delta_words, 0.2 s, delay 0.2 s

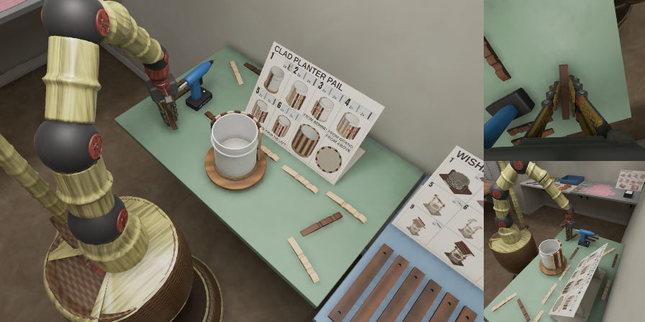R -262 972 838, 1 100 0, -90 0 -45, 18. Base. Camera 1001, 0 83 55, 100 0 0

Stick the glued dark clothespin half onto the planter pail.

R right 15 up 37 near 28 tipnear 10 ccw 9 tipright 6 close 3
